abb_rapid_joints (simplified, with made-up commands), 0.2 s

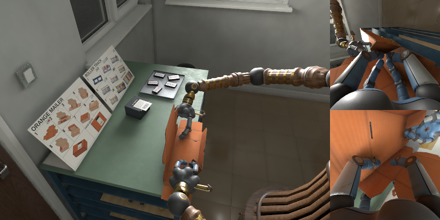R joints 50 61 -85 85 108 -59 -24, 770 -96 857, 12 82 -56, 67 35 65, 45, tips 0 -31 178, 32 0 178, 0 33 178, -33 0 179. L joints 59 57 -89 94 113 -62 -25, 679 93 855, 1 -89 -46, -72 31 -62, 14, tips 0 17 178, 17 0 179, 0 -17 179, -17 0 179. Torso joints 259. Base. Camera 616 713 1783, 20 -72 -67, -97 -25 -2
T_ROB_R: MoveAbsJ [50.4,61.3,-84.7,84.7,107.8,-58.5,-24.4], v10, fine, tool0;
T_ROB_R: g_MoveTo 44.8;
T_ROB_R: Set_thumb [0.0,-31.3,178.0];
T_ROB_R: Set_index [32.5,-0.5,178.5];
T_ROB_R: Set_middle [0.1,33.1,178.4];
T_ROB_R: Set_ring [-32.6,-0.2,178.6];
T_ROB_L: MoveAbsJ [59.2,56.6,-88.9,93.7,113.0,-61.6,-24.5], v10, fine, tool0;
T_ROB_L: g_MoveTo 14.4;
T_ROB_L: Set_thumb [0.0,16.8,178.4];
T_ROB_L: Set_index [17.1,0.3,179.3];
T_ROB_L: Set_middle [0.2,-17.2,178.9];
T_ROB_L: Set_ring [-16.8,0.3,179.0];
Set_torso [258.5];
Set_base [0.0,0.0,0.0];

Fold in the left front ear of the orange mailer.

T_ROB_R: MoveAbsJ [50.4,60.7,-84.9,84.6,107.6,-58.4,-24.9], v30, fine, tool0;
T_ROB_R: g_MoveTo 58.9;
T_ROB_R: Set_thumb [0.0,-48.6,183.1];
T_ROB_R: Set_index [33.2,-0.4,178.2];
T_ROB_R: Set_middle [3.1,30.6,177.2];
T_ROB_R: Set_ring [-32.4,0.5,178.7];
T_ROB_L: MoveAbsJ [59.2,56.6,-88.9,93.6,113.1,-61.7,-24.6], v10, fine, tool0;
T_ROB_L: g_MoveTo 14.3;
T_ROB_L: Set_index [17.6,0.7,179.6];
T_ROB_L: Set_middle [0.3,-17.0,178.8];
T_ROB_L: Set_ring [-16.9,0.3,178.2];
Set_base [-0.1,0.0,0.0];
